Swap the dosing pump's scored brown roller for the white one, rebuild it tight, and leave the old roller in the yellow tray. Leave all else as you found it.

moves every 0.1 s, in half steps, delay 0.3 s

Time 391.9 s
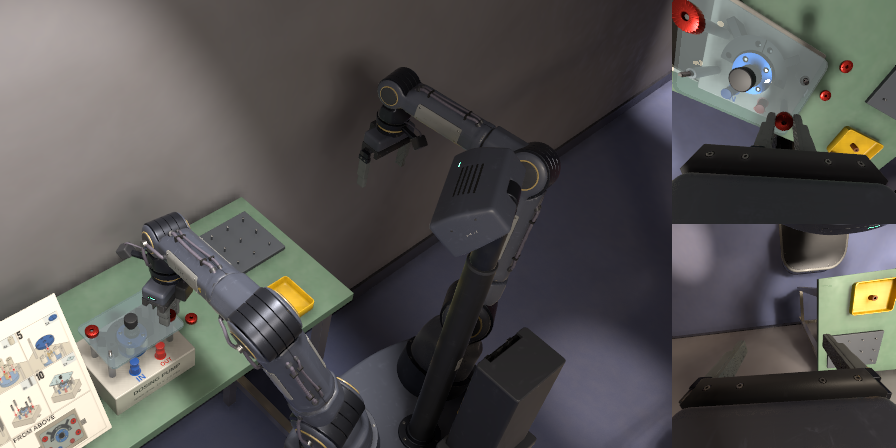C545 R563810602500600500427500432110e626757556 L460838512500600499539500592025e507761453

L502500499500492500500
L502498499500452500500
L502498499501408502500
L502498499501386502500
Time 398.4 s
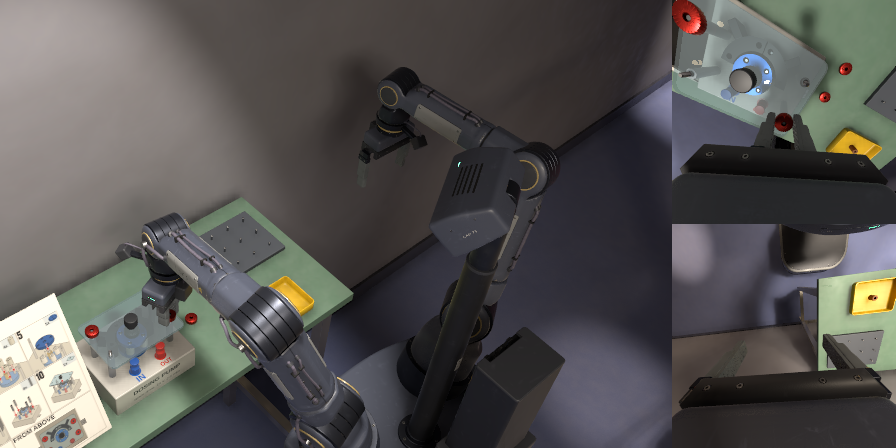C545 R563810602500600500427500432110e627757556 L460838513500600500538500593032e507760453

L502496499
L502482499
L503468501500494500500
L508458516500458500500
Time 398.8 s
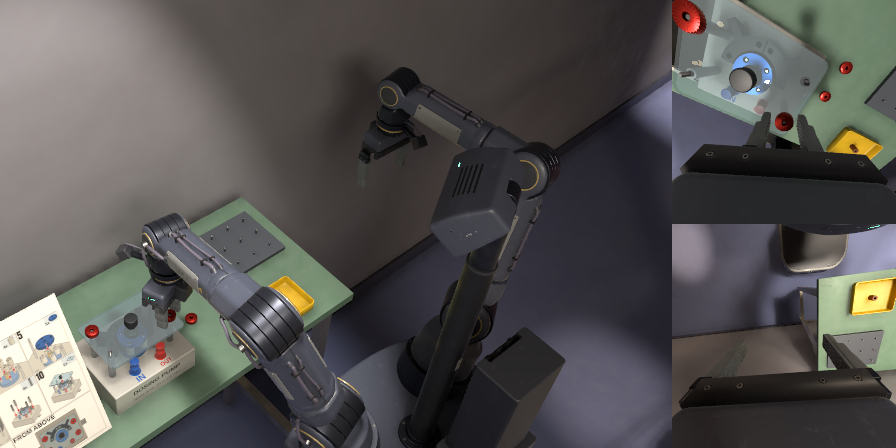C545 R563810602500600500427500432110e626757556 L460838512500600500538500592038e507760453

L515454537500418500500
L521468556500396500500
L526488569499390498500
L526508571499386498500
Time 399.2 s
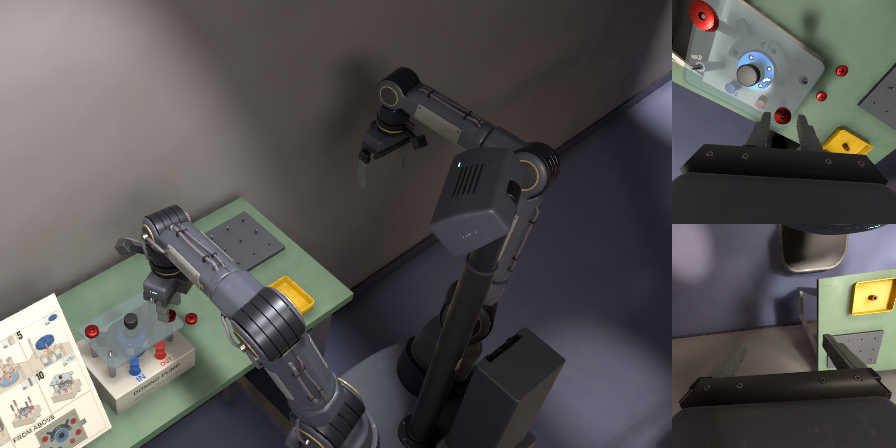C545 R563810602500600500427500432110e627757556 L461831515500600500517500599038e508760454

L525526566500386500500
L519550549500388500500e479510537
L513568532500386500500
L506578513500386500500
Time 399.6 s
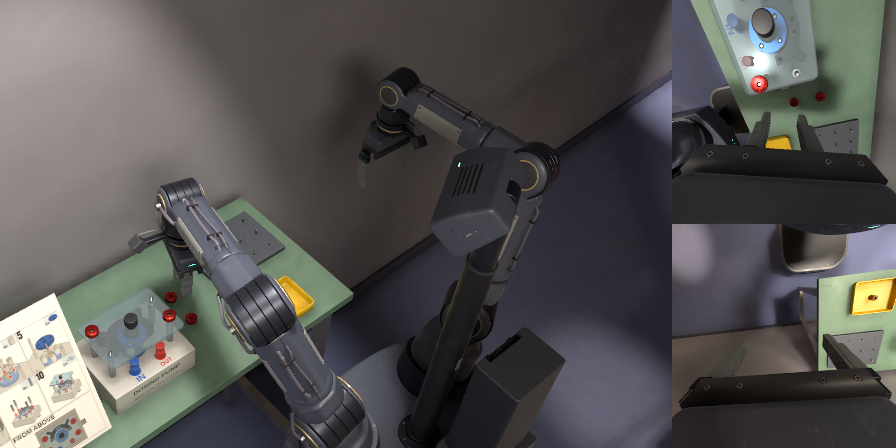C545 R563810602500600500427500432110e626757556 L466830530500600500438500579038e503761463

L503578503500388500500
L502578499500386500500
L502576499500390500500
L501560497500412500500
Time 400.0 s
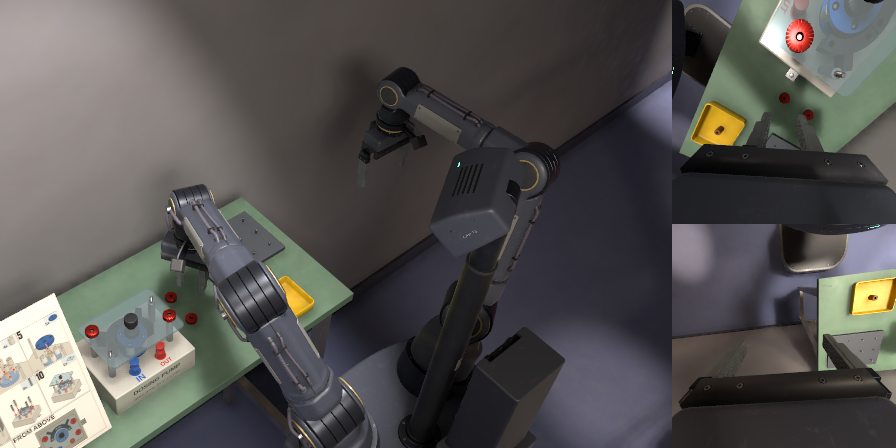C545 R563810602500600500427500432110e627757556 L468843536500600499401500516038e501763468

L501544497501436502500
L501522497501464502500
hold
L502498499
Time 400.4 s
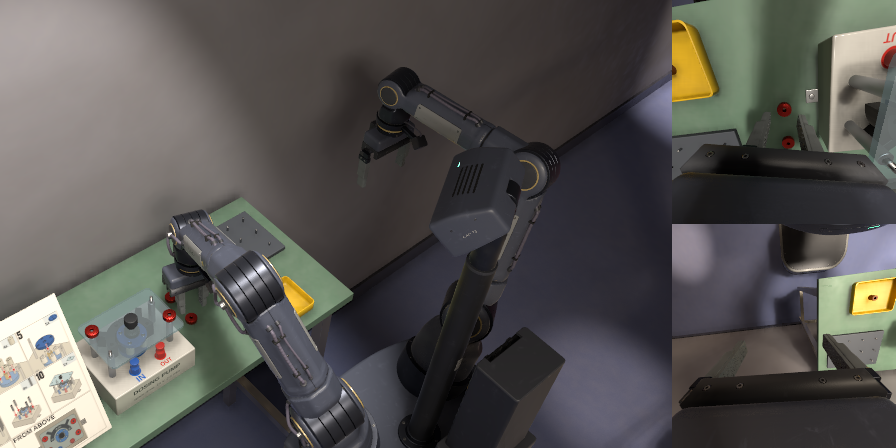C545 R563810602500600500427500432110e627757556 L468861536500600499423500436038e499764475

hold
L499502498
L500514500
L498526501
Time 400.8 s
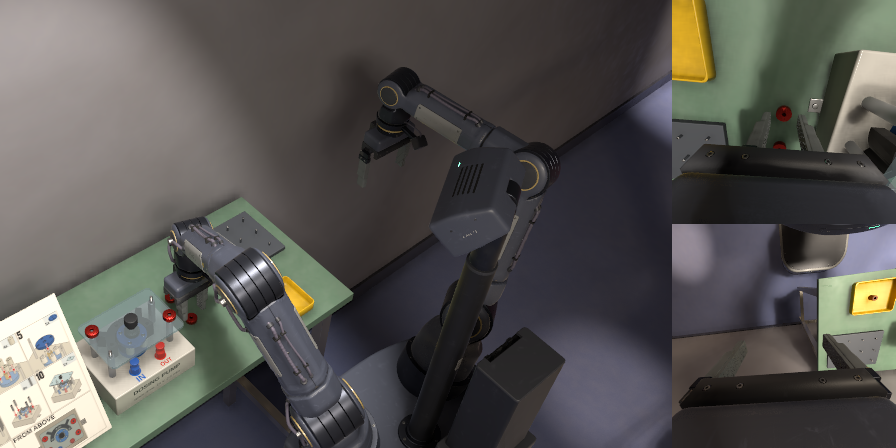C545 R563810602500600500427500432110e627757556 L468863536500600500429500429038e499764476

L500534500
L502532499
L501518497
hold
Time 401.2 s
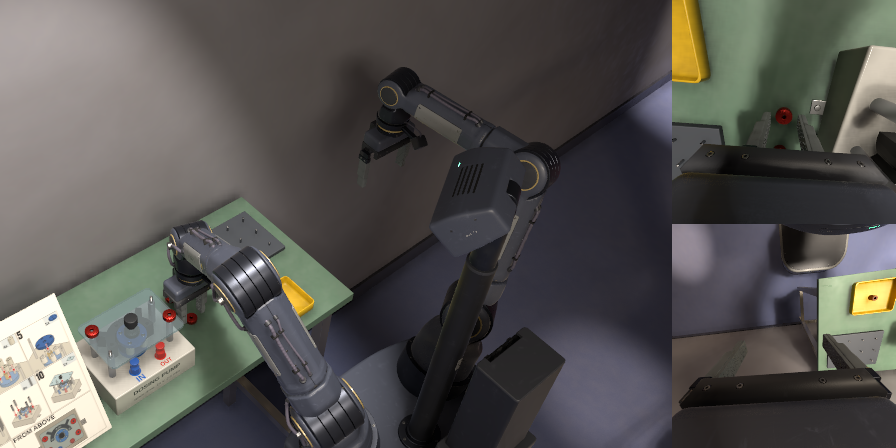C545 R563810602500600500427500432110e627757556 L468868536500600499429500429038e497766478

hold
L500498500500500500462
hold
hold
hold
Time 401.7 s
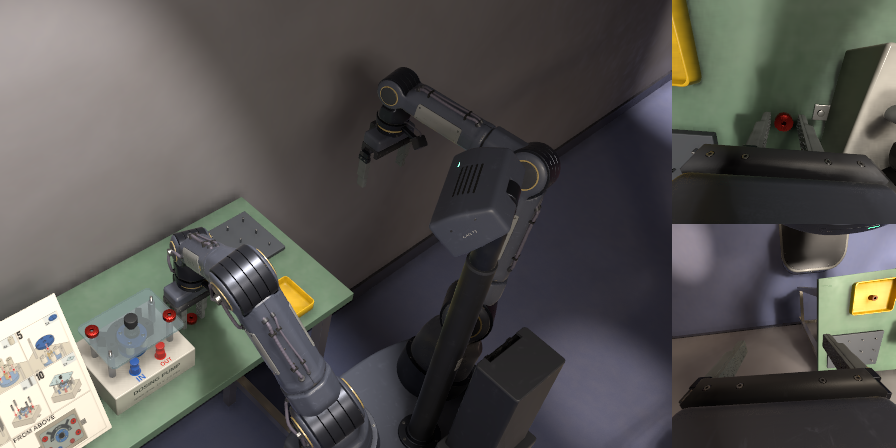C545 R563810602500600500427500432110e627757556 L468870536500600500429500429038e497766479

hold
hold
hold
hold
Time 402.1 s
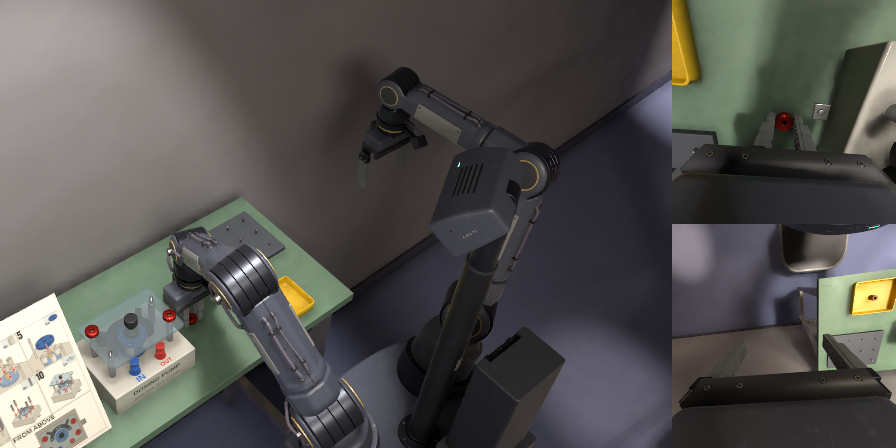C545 R563810602500600500427500432110e627757556 L468870536500600499429500429025e497766479

L501482497
L502462499502494499500
L502440499500468500500
L502422499500438500500
L502402499500414500500
L499386496500396500500
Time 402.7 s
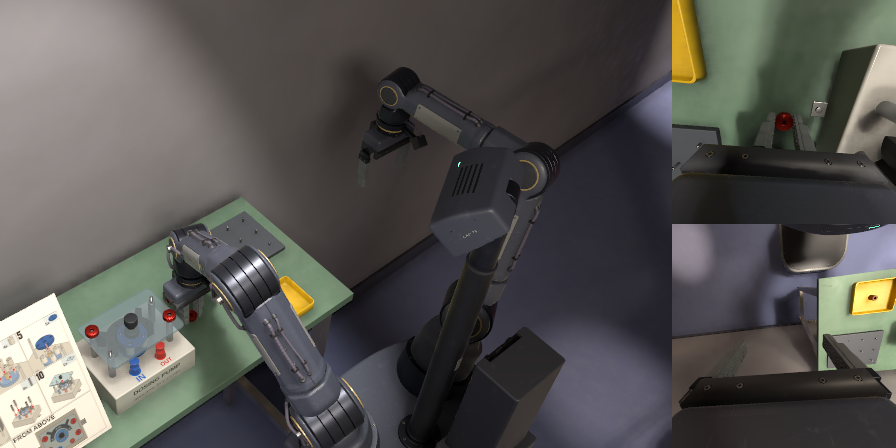C545 R563810602500600500427500432110e627757556 L468867536500600500431500428025e498765477

L493382486499390498500
L481392469499388498500
L463424441500390500500
L446454415500386500500
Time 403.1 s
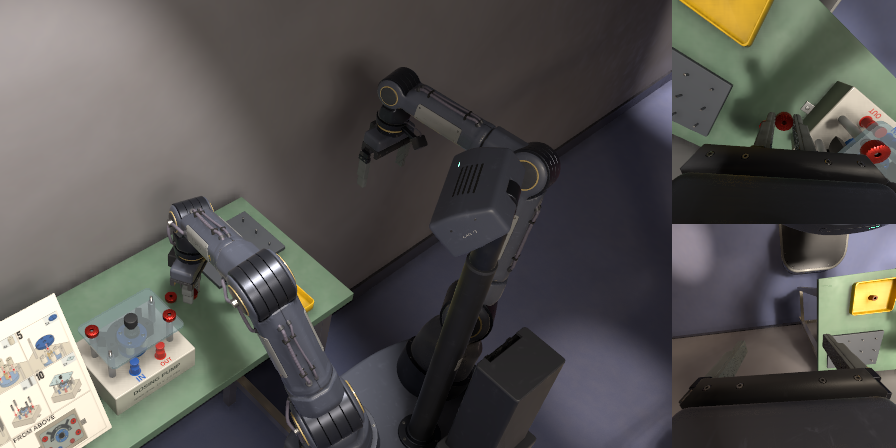C545 R563810602500600500427500432110e627757556 L467843536500600500495500400025e507760471

L436482399500386500500
L432494394497388499500
L433498398498390501500
L434500400498390501500
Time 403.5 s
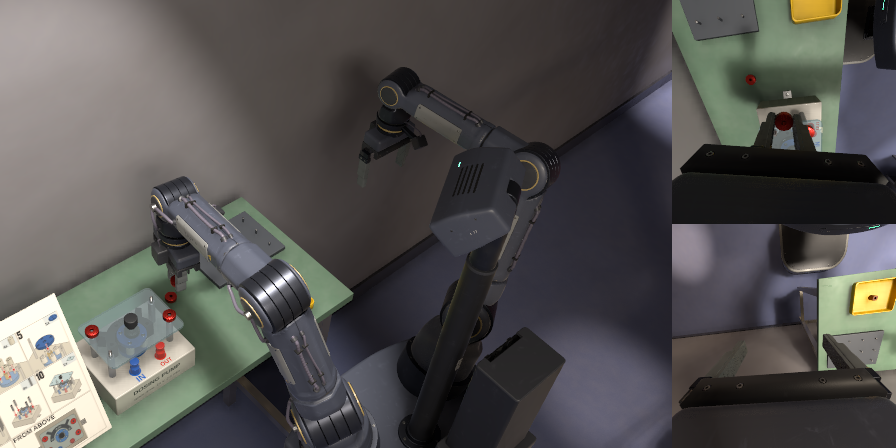C545 R563810602500600500427500432110e627757556 L458828522500600500572500431025e510758462

L440508404500396500500
L446514415500406500500
L463522441498426501500
L480526467499450503500
